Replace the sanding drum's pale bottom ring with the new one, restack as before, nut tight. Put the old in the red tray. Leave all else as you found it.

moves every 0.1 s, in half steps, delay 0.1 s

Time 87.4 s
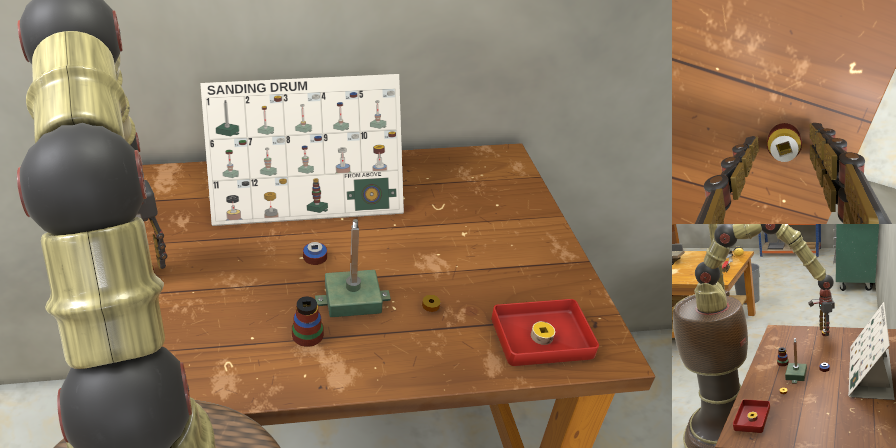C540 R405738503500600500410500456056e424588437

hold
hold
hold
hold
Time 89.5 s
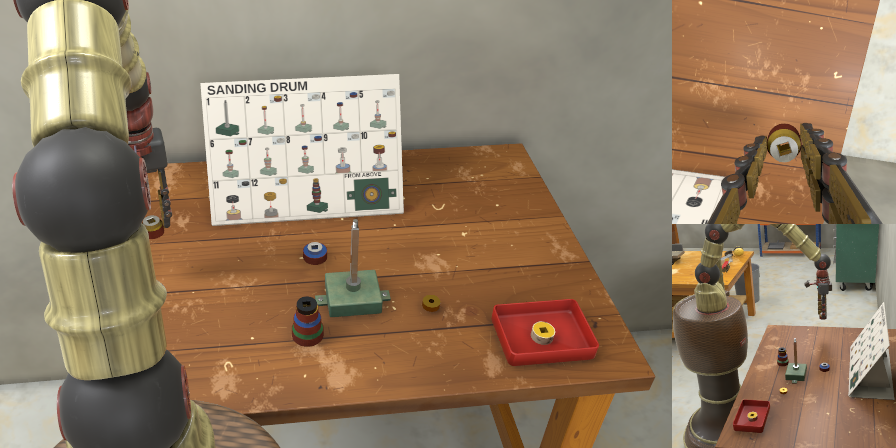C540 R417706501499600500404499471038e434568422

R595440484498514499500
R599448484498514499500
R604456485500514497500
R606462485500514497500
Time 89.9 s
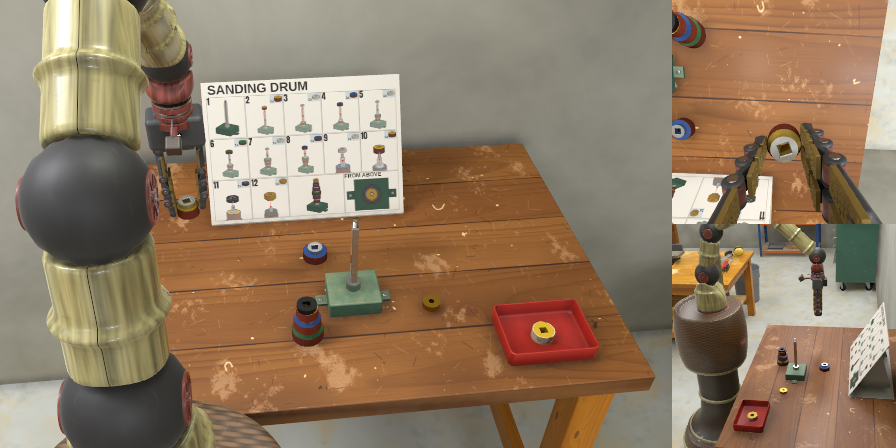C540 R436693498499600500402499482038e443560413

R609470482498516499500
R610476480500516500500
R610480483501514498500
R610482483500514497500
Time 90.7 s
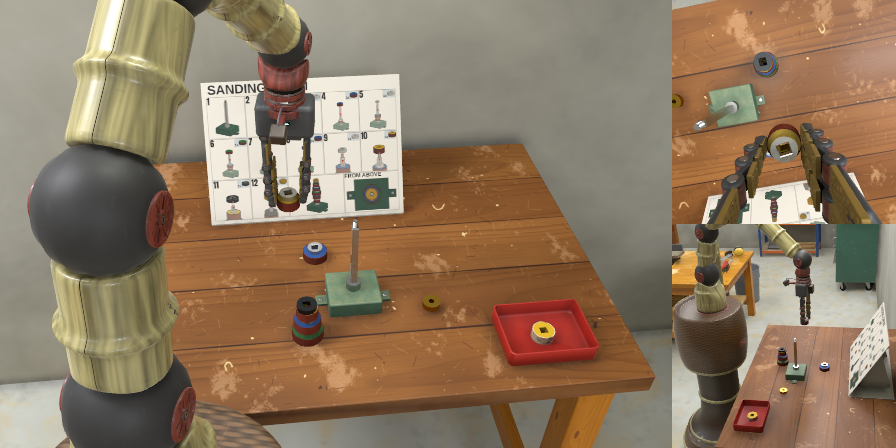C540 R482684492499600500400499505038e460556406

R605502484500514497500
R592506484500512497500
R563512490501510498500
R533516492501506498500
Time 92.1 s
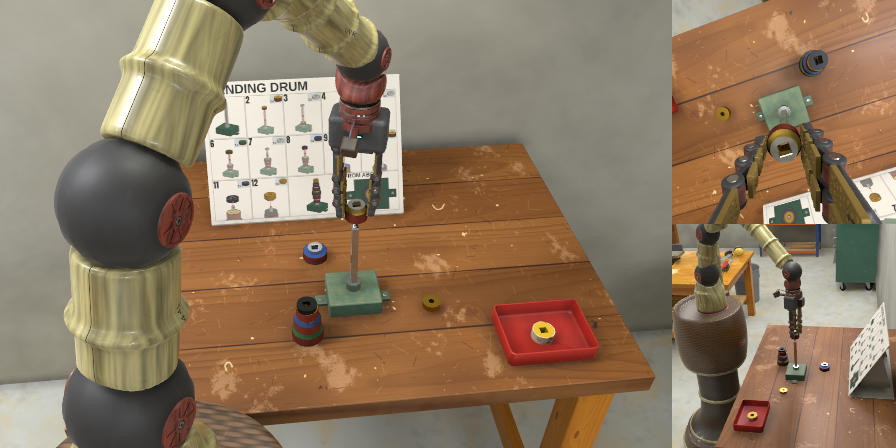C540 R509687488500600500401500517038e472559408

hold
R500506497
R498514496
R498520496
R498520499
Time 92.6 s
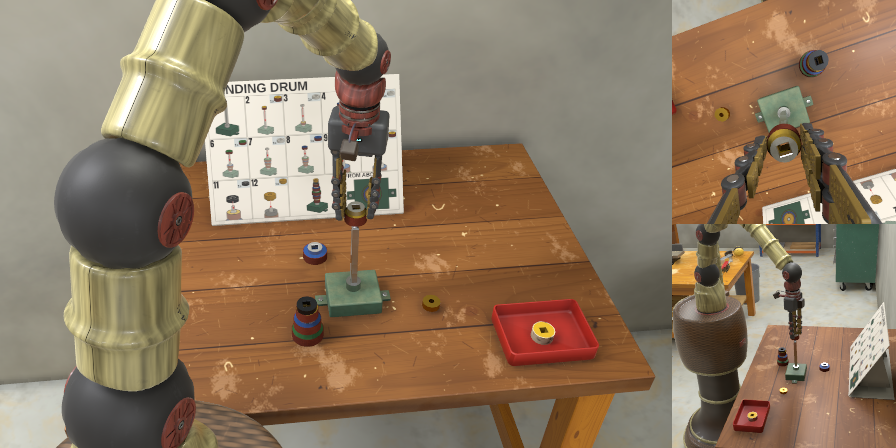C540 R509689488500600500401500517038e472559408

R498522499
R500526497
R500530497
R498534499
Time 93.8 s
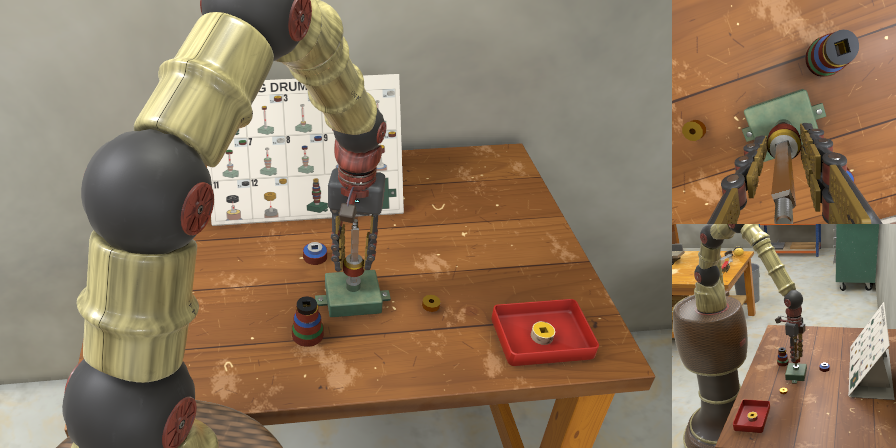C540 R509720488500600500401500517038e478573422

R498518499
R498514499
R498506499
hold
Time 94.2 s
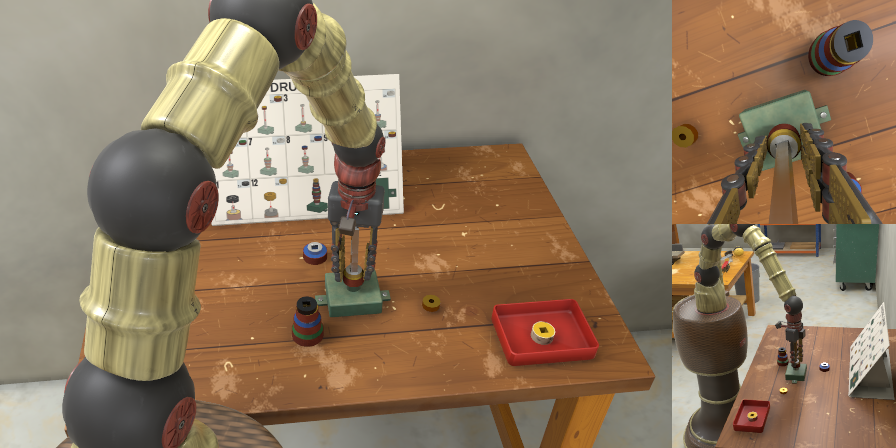C540 R509725488500600500401500517038e479577424

hold
R498500499500500500516
hold
hold
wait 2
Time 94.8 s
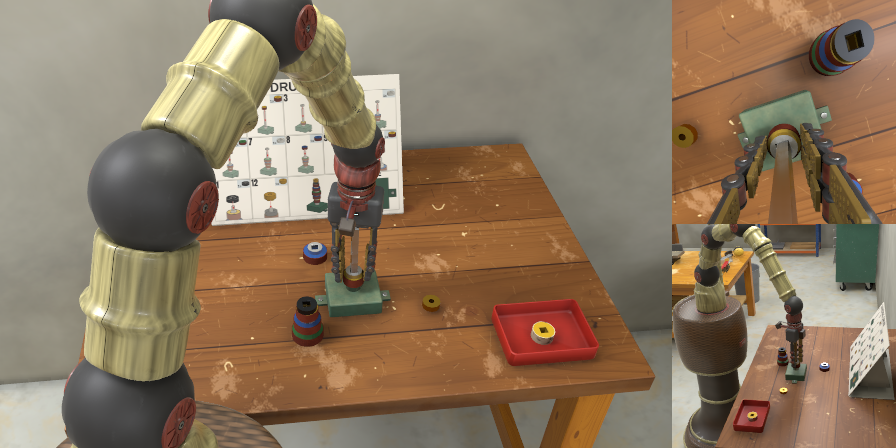C540 R509726488500600500401500517039e479577424

hold
hold
hold
R500490497500500500518
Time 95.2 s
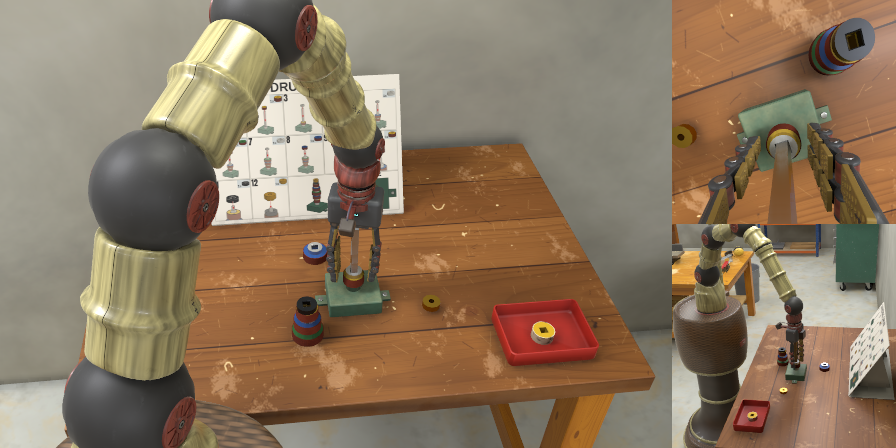C540 R509726488500600500401500517054e479577424

R500478497
R500458497
R498434496
R498412499
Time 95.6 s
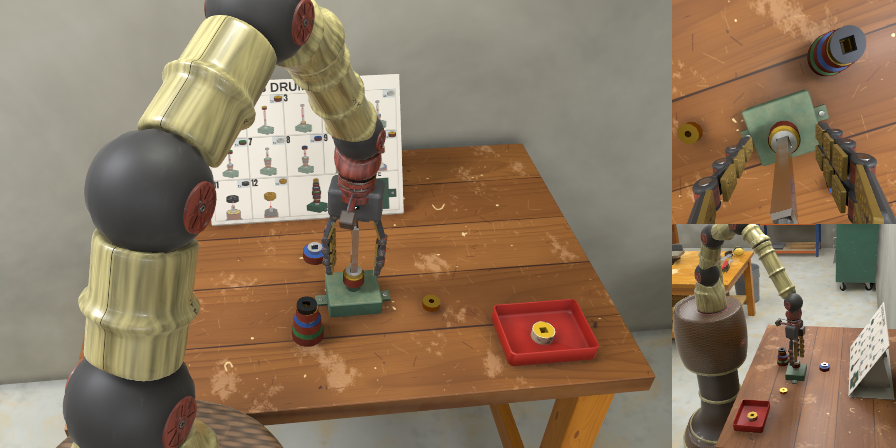C540 R509720487500600500401500517072e479574422

R498400499
R498400499
R498404499
R496416502
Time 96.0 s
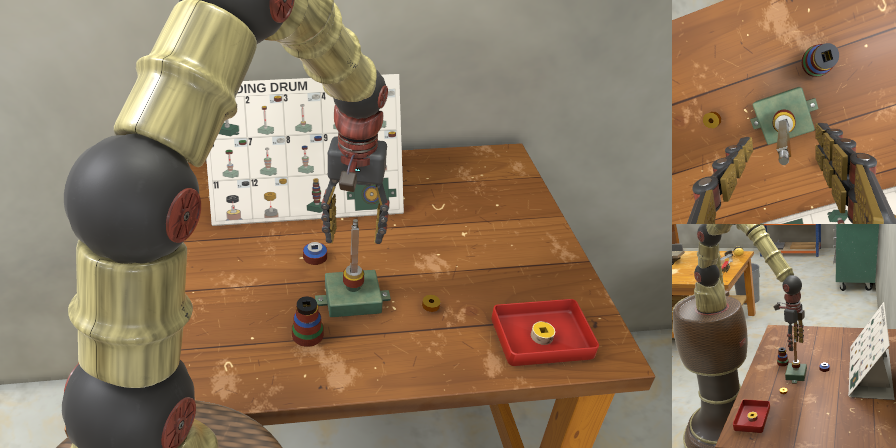C540 R509700487500600501401500517072e474564414

R494436508
R484456525
R468472549
R454488568
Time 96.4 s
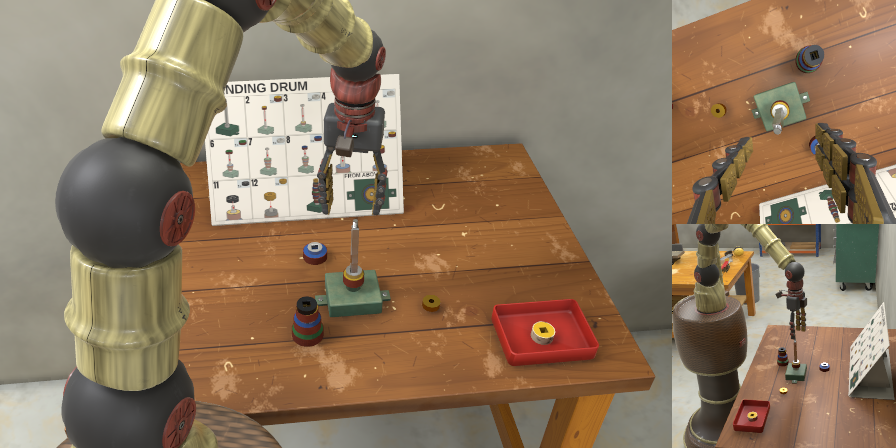C540 R506687492500600500401500517072e471560410

R448504579
R449524574
R456548565
R464570551
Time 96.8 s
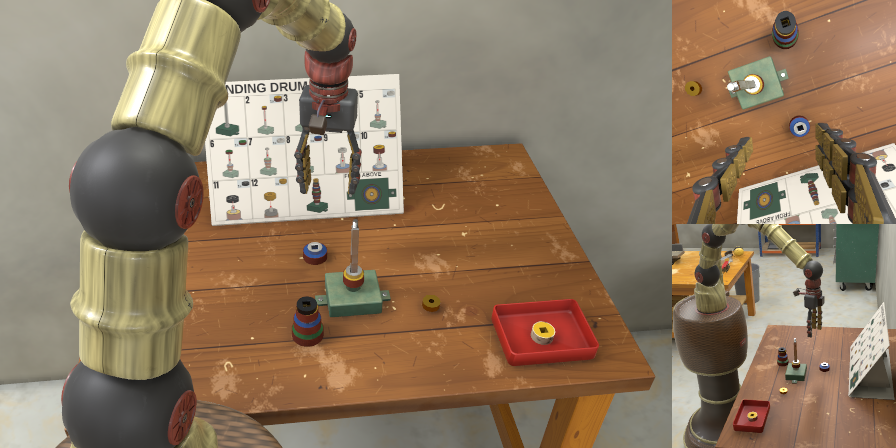C540 R496691508500600499401500517072e468565420

R475584536
R484592525
R491596516
R494594508
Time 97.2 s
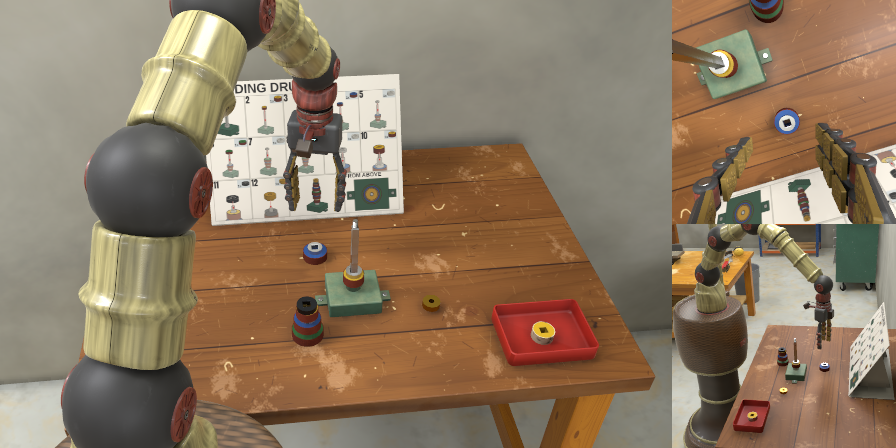C540 R491710516500600499401500517072e468577432

R498586503
R497568500
R500546497
R501522496
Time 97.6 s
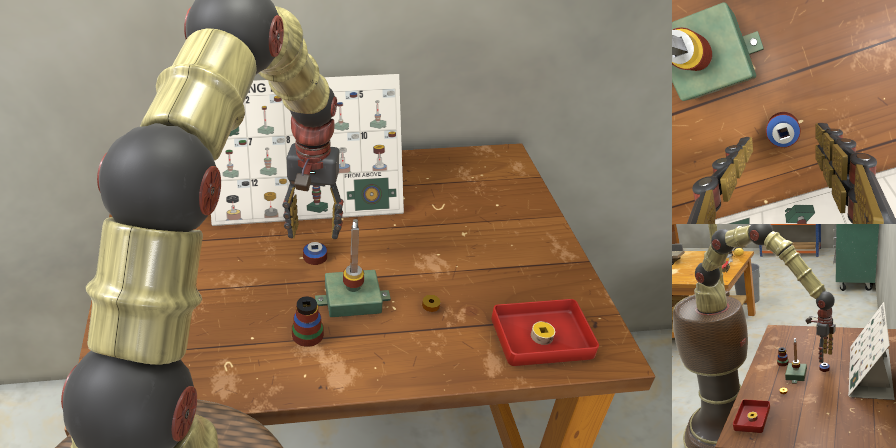C540 R490727518500600499401500517072e469587440

hold
R501498498
hold
hold
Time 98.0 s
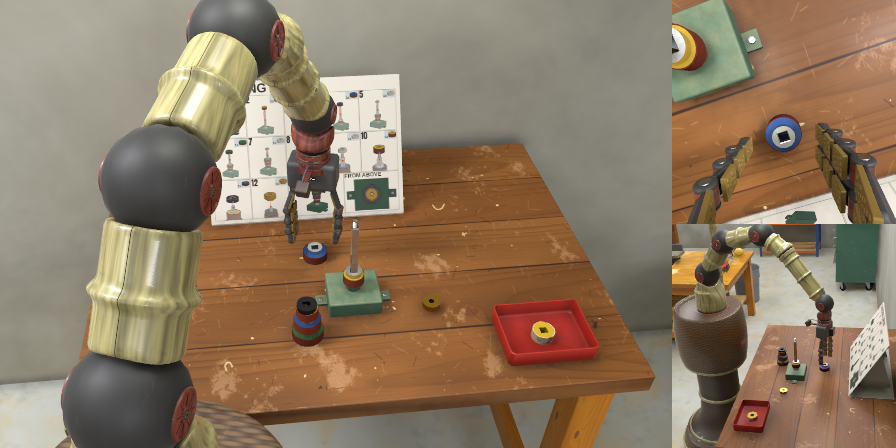C540 R490729518500600500401500517072e470589441

hold
R500508497
R501520498
R501534498
R501540498
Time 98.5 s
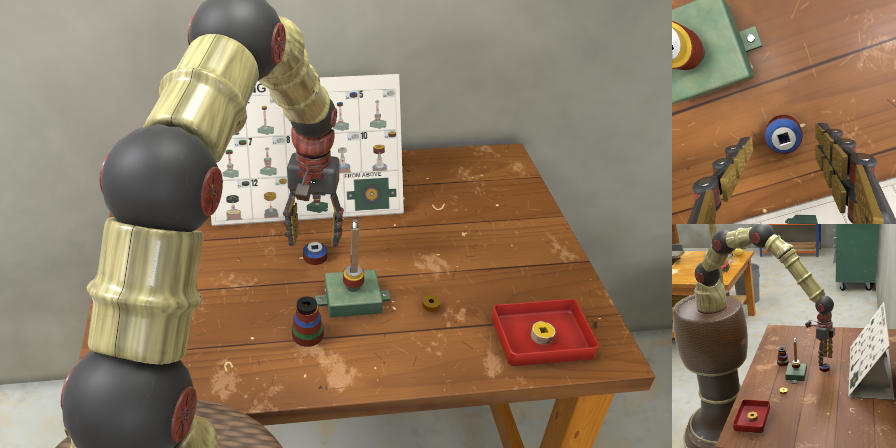C540 R490732518500600500401500517072e470591442

R500534497
R500522497
R500508497
R500500497
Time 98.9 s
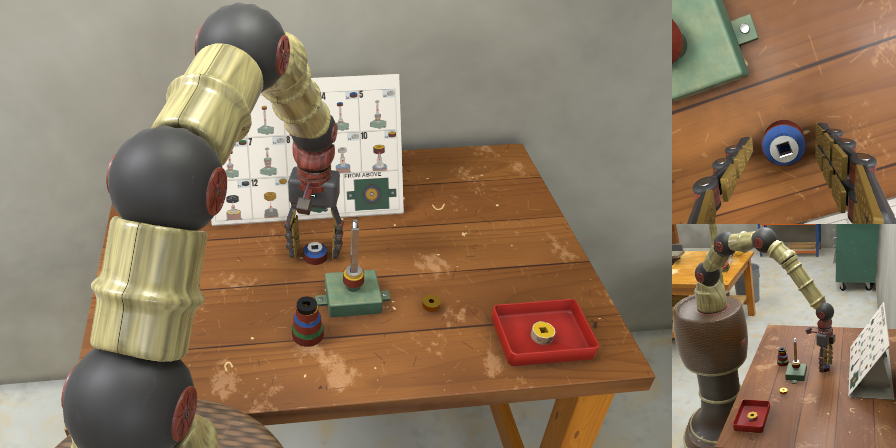C540 R490740518500600500401500517072e471596445

hold
R500498497500500500470
R500498497
hold
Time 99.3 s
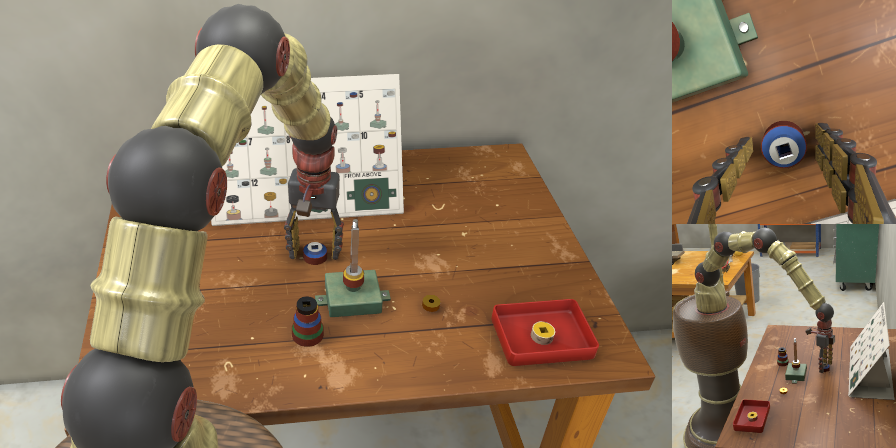C540 R490740518500600500401500517072e471596445

hold
hold
hold
hold
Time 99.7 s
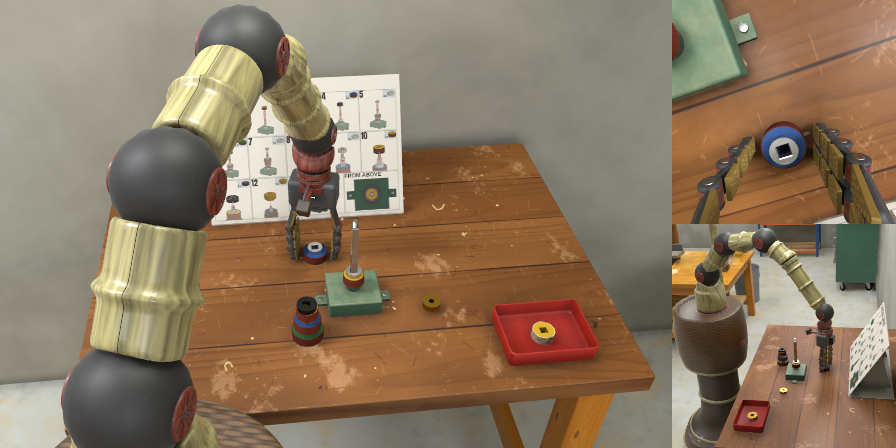C540 R490740518500600500401500517063e471596445

hold
hold
hold
hold
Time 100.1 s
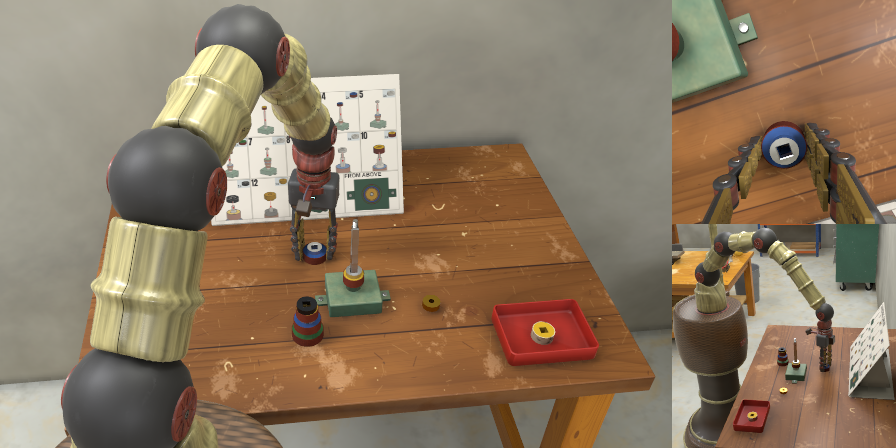C540 R490740518500600500401500517048e471596445

R501496498500500500490
hold
hold
hold
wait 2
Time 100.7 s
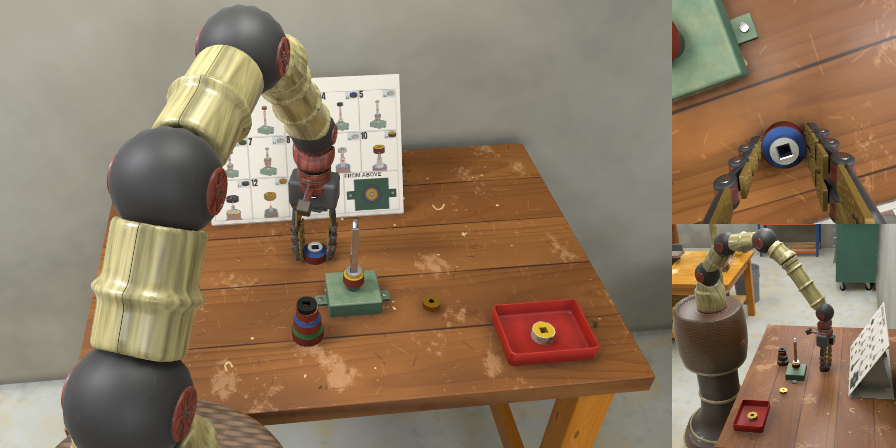C540 R490740518500600500401500517048e471596445

hold
R500486497
R500470497
R500444497
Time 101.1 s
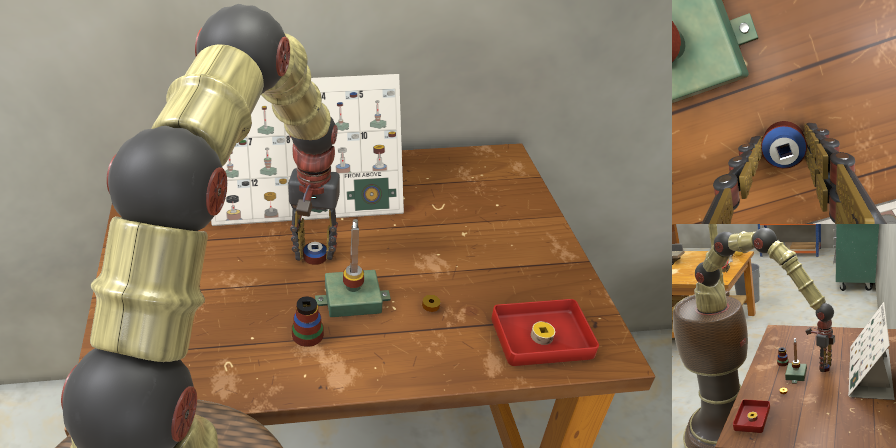C540 R490739518500600500401500517048e471596444

R501420498
R502404494
R504398491
R507396488
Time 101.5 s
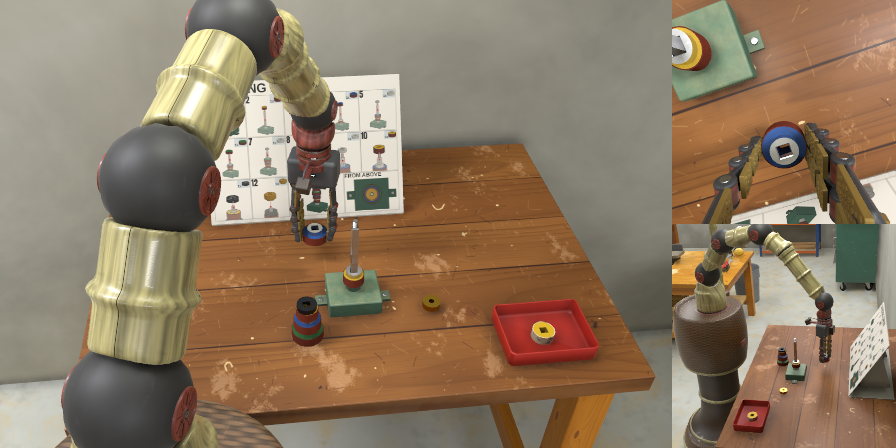C540 R490724517500600501401500517048e469586439

R509396484
R514398478
R518400469
R528410456
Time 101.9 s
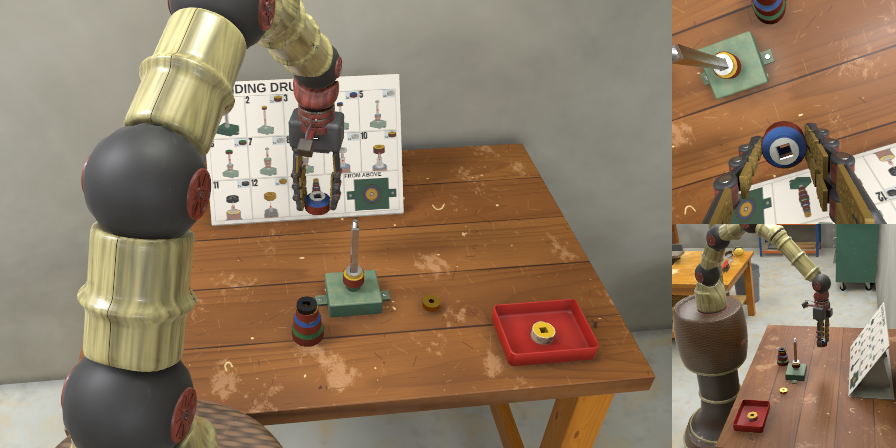C540 R492703514500600501401500517048e468573429

R535422444
R543446430
R549470422
R549492422
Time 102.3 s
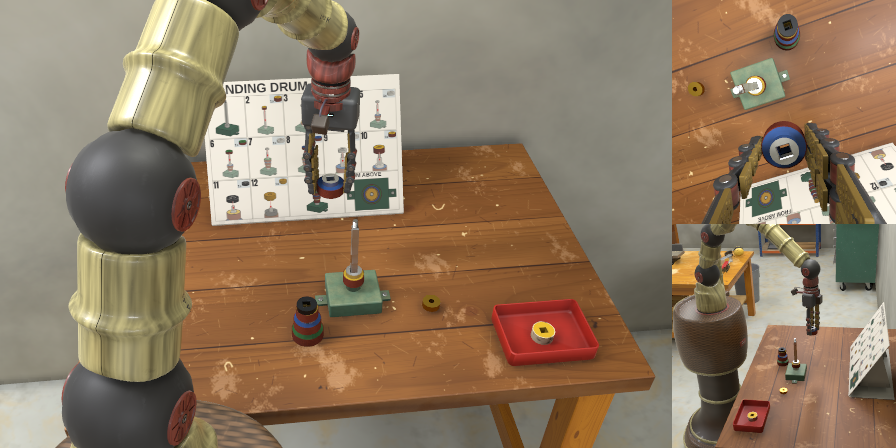C540 R499687503500600501401500517048e469563416

R544506431498502499500
R529514452
R515514474
R504508491
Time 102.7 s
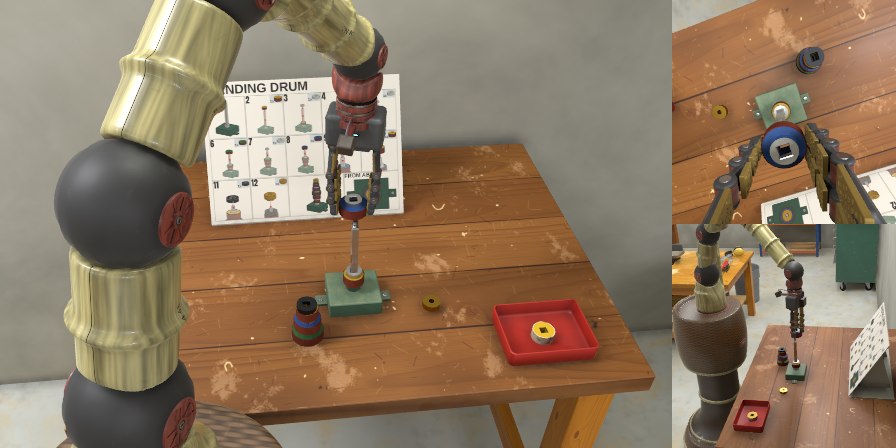C540 R508687489500600501402500518048e471559409

hold
hold
R498496496
hold
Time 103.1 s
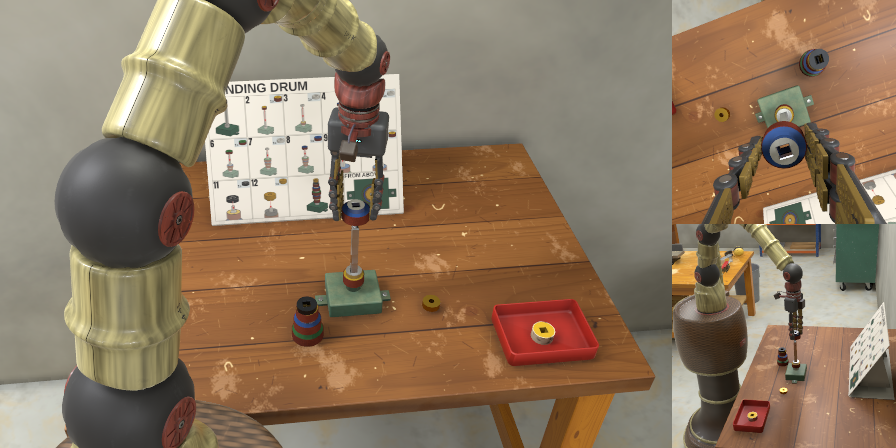C540 R509689488500600500402500518048e472560409

hold
R500504497
R498514499
R498520499
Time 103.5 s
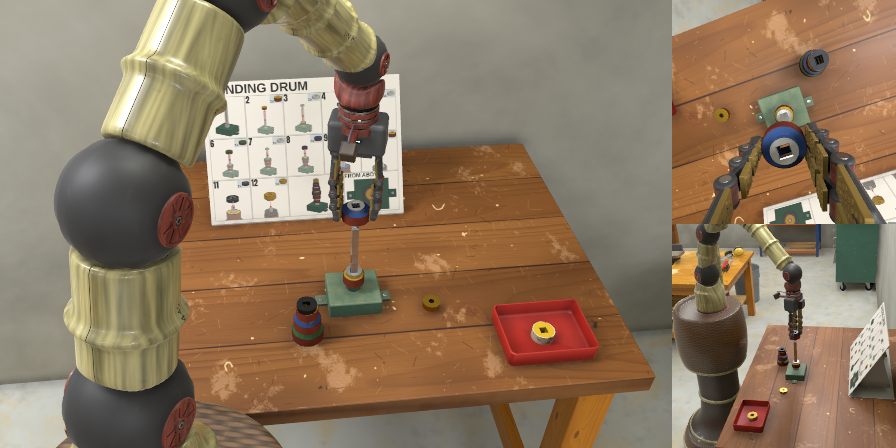C540 R509689488500600500402500518048e472560409

R498522499
R500524497
R500528497
R500530497
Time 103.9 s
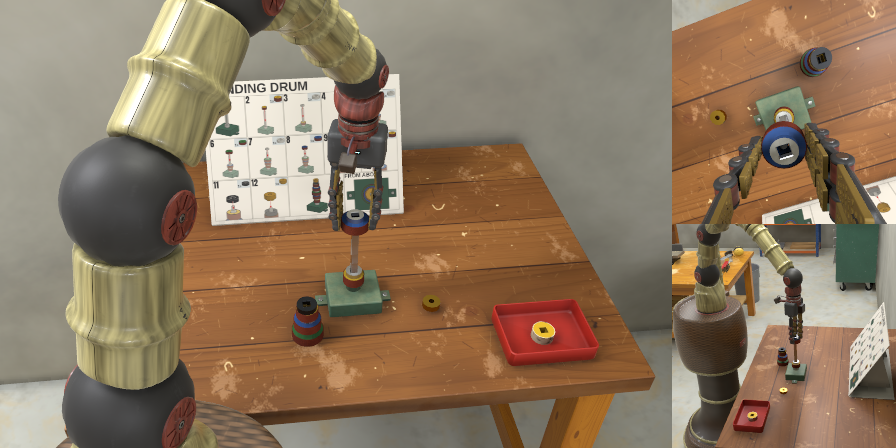C540 R509695488500600500402500518048e473562411

R500536497
R498544499
R498554499
R498562499
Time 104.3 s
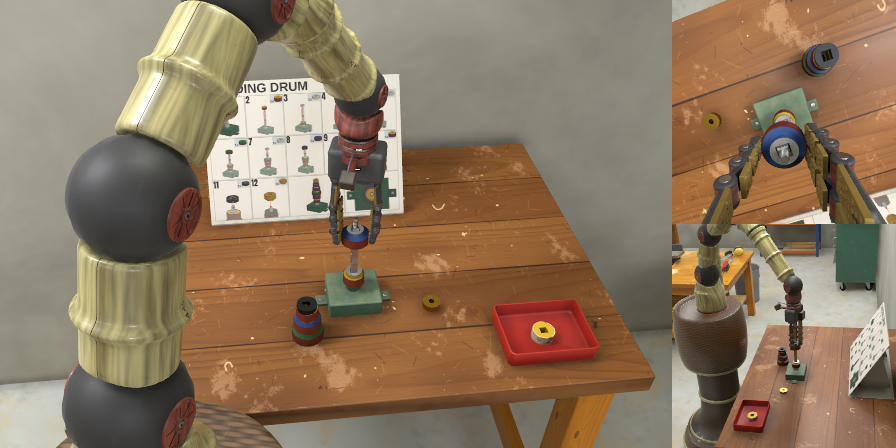C540 R509704488500600500402500518048e475566415

R500562497
R500548497
R498530499
R498518499
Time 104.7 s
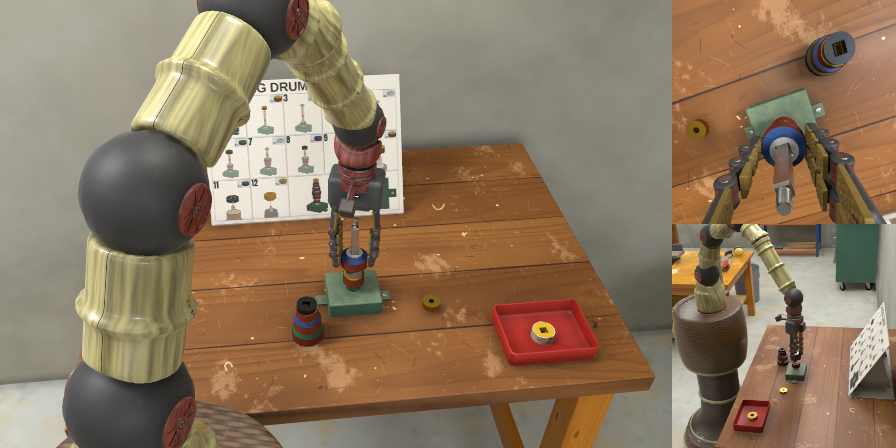C540 R509717488500600500402500518048e478572421

R498512499
R498506499
hold
hold
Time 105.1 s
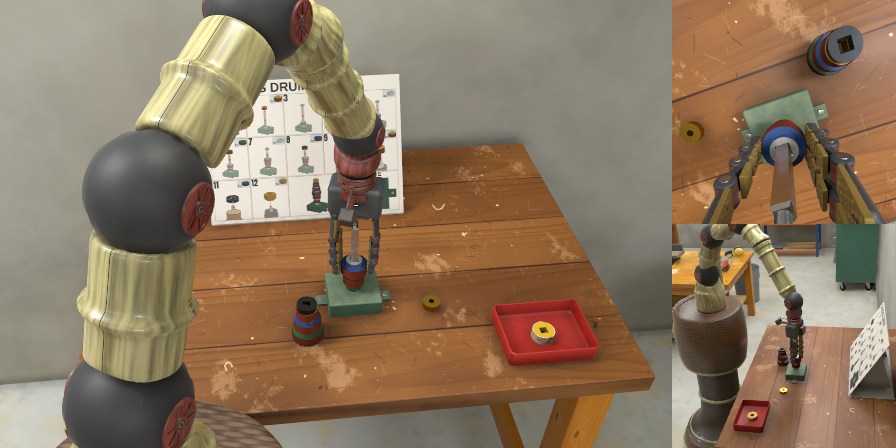C540 R509721488500600500402500518048e478574422

R498498499500500500516
hold
hold
hold
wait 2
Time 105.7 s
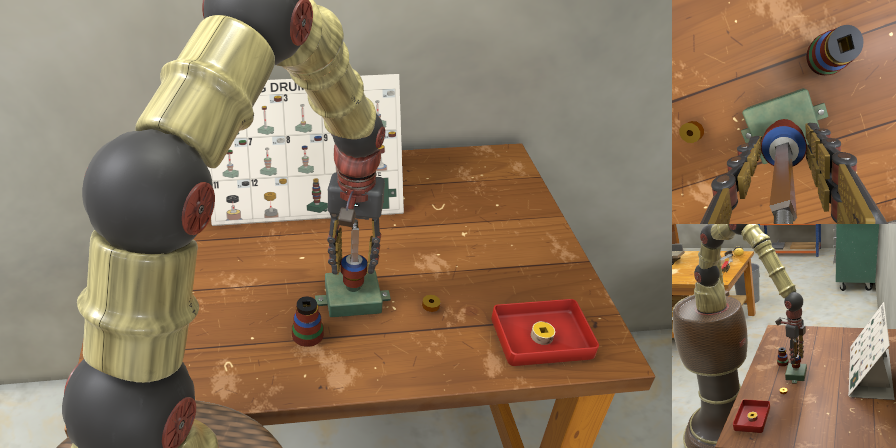C540 R509721488500600500402500518053e478574422

hold
hold
R500490497500500500516
R500480497
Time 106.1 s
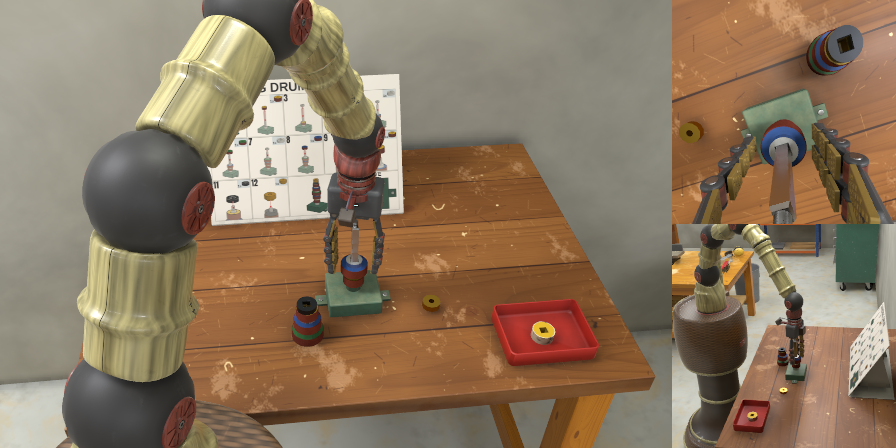C540 R509721488500600500402500518064e478574422

R500458497
R500432497
R498408499
R497398498
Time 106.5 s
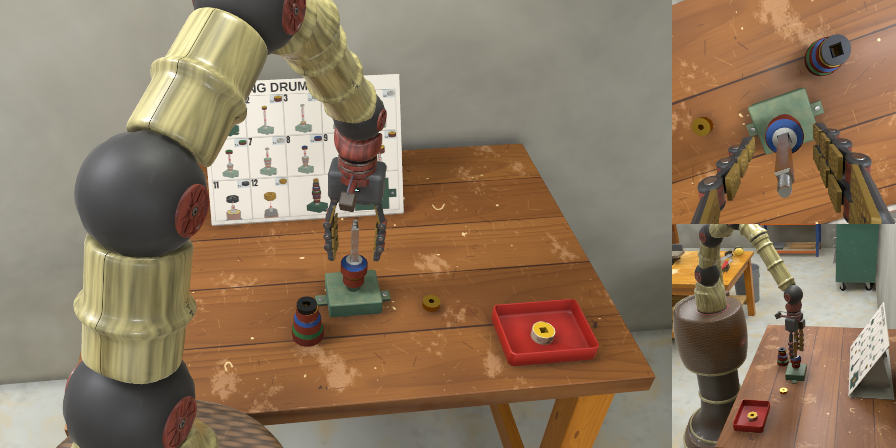C540 R509710488500600500402500518070e476570418

R498402499
R498416499
R490436490
R476456472
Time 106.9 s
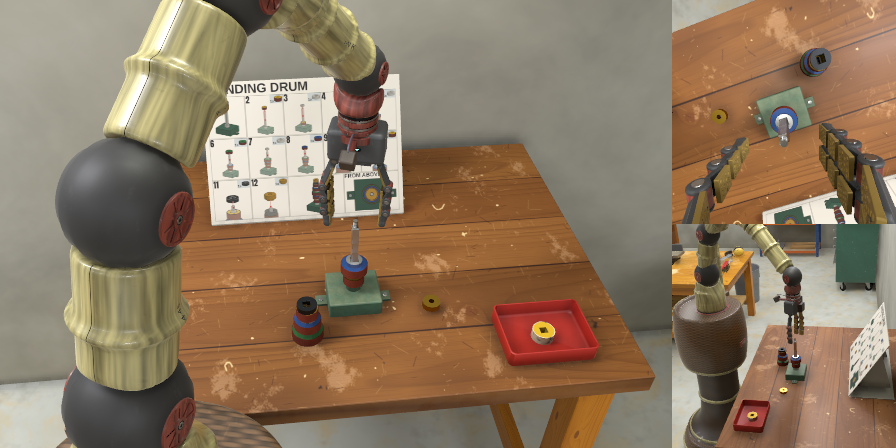C540 R509691487500600500402500518080e472561410

R458472453
R441486436
R434508428
R439532432
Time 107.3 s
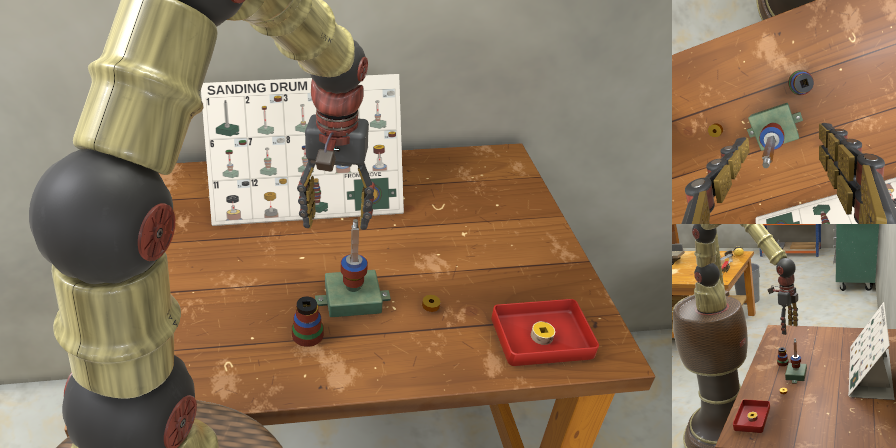C540 R499687477501600500402501518080e466554400

R451558446e490500503
R464580461
R479590474
R488588483
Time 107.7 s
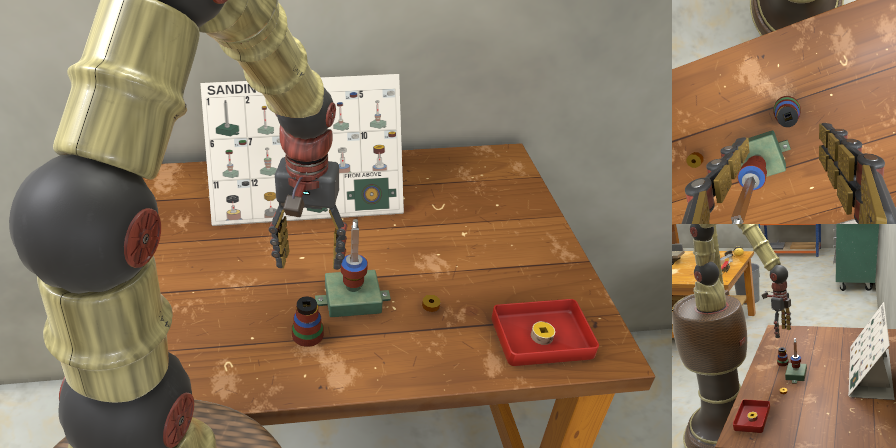C540 R489701466501600500402501518080e463554398

R494568491502498501500
R498544493
R499522494
R500506497
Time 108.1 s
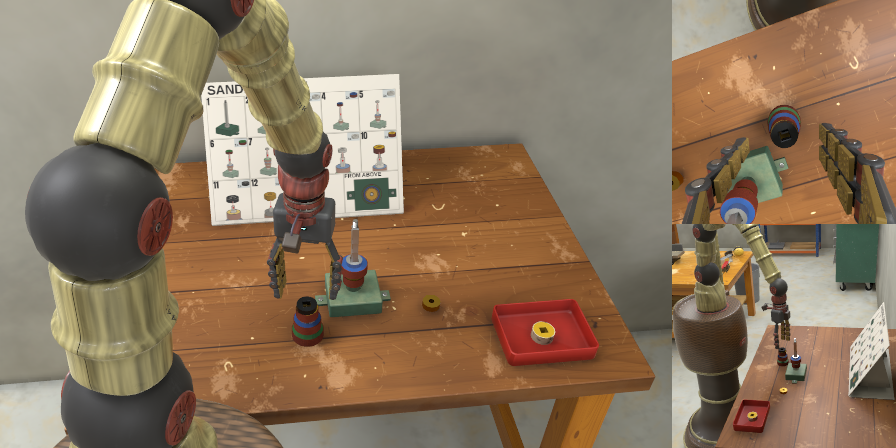C540 R488715465500600500401500517080e466560406

hold
hold
hold
R500508500
R500520503
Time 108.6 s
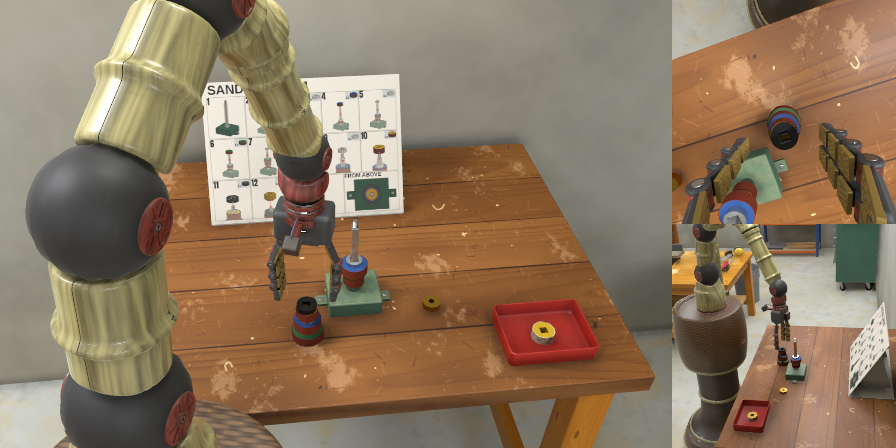C540 R488715465500600500401500517080e466561407

R500540503
R500554500
R500564497
R500566497
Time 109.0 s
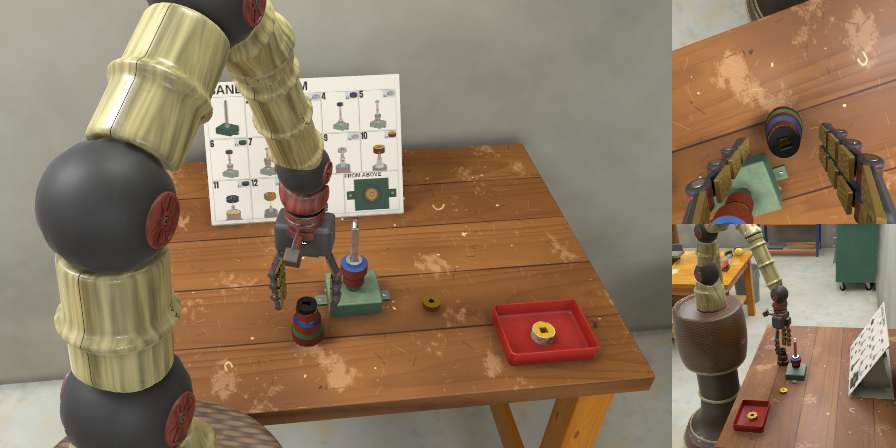C540 R488724466500600500401500517080e468566413

R500556497
R500544497
R500530497
R500520497
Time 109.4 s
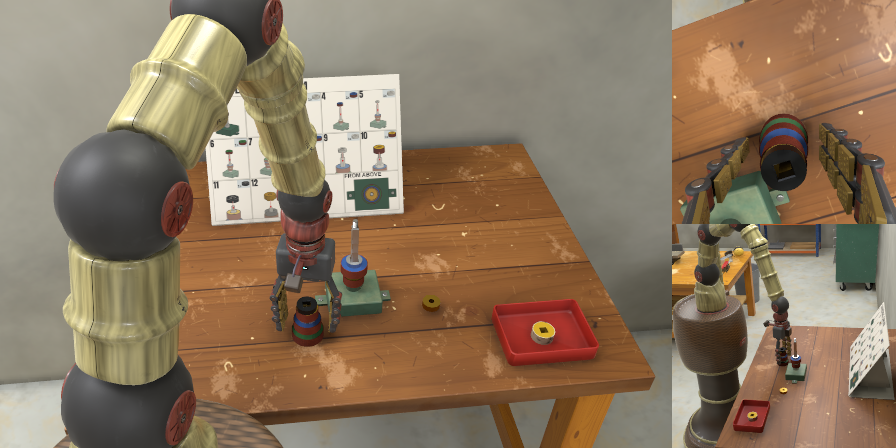C540 R488737465500600500401500517080e471574420

R500508500
hold
hold
R500498497500500500470
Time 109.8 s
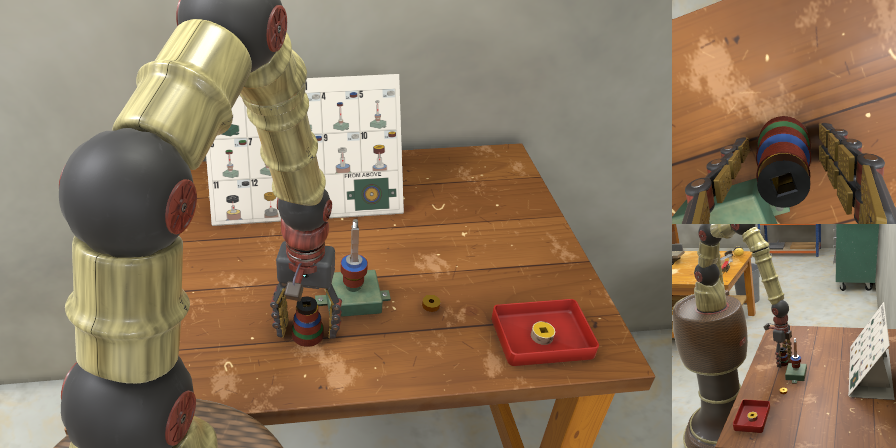C540 R488740466500600500401500517080e472576422

hold
hold
hold
hold
hold
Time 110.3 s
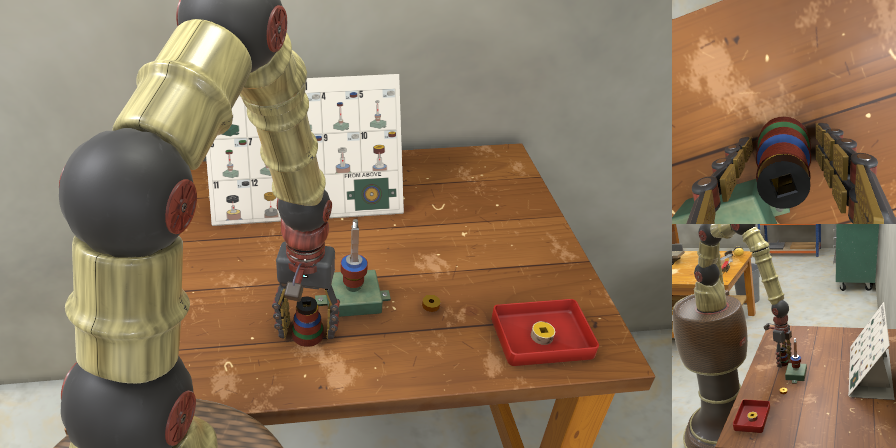C540 R488740465500600500401500517069e472576422

hold
hold
hold
hold
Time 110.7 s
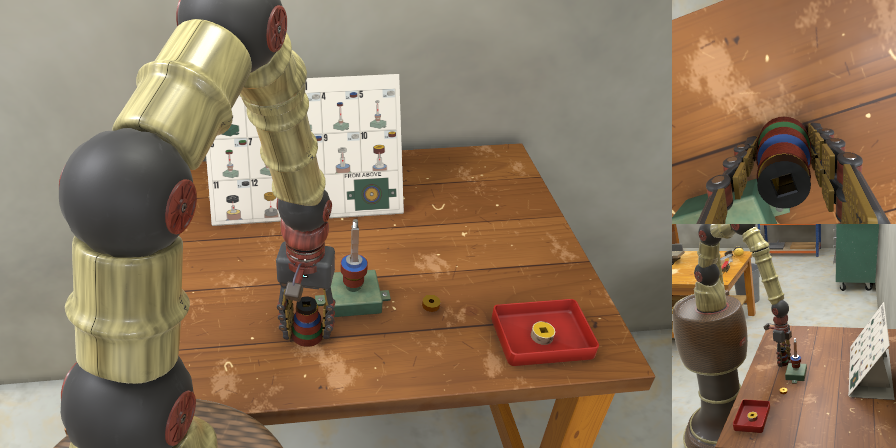C540 R488740465500600500401500517056e472576422

R500496497500500500490
hold
hold
hold
hold
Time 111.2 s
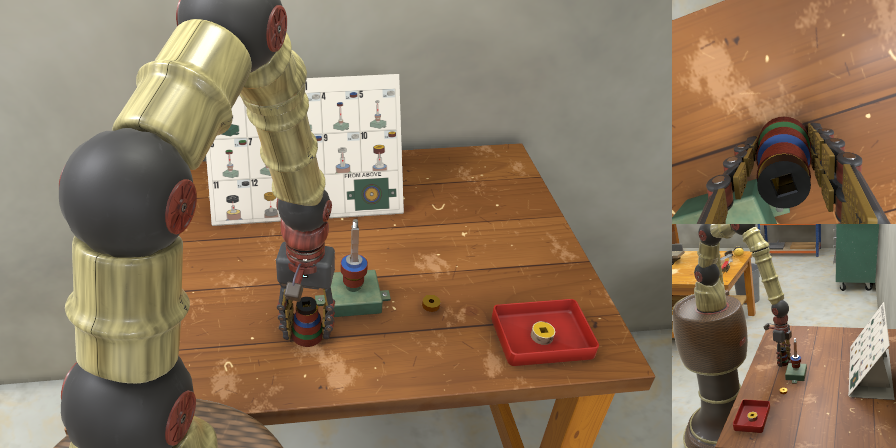C540 R488740465500600500401500517056e472576422

hold
R501486498
R501470498
R500444500
